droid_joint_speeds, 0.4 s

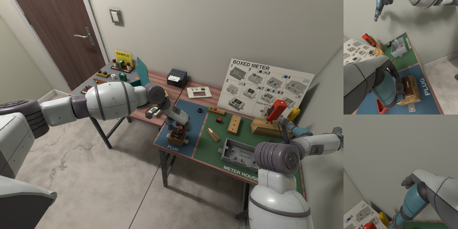R joints 1 10 -4 133 -56 -78 113, 538 -396 274, 86 -30 -41, -21 -95 24, 119, tips 21 -14 152, 30 130 154, 6 130 155. L joints 60 47 -74 102 88 -54 -43, 565 91 67, 0 0 -100, -5 100 0, 0, tips 24 -45 133, 28 -68 135, 9 -56 79. Torso joints 569. Camera 102 18 726, 64 15 -75, 22 -97 0

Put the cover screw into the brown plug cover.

[0.00, 0.00, 0.00, 0.00, 0.00, 0.00, 0.00, 0.00, 0.000, 0.000, 0.000, 0.000, 0.000, 0.000, 0.000, 0.000, 0.000, 0.02, 0.01, 0.02, 0.04, 0.01, -0.03, 0.03, 1.00, 0.000, 0.000, 0.000, 0.000, 0.000, 0.000, 0.000, 0.000, 0.000, 0.000]
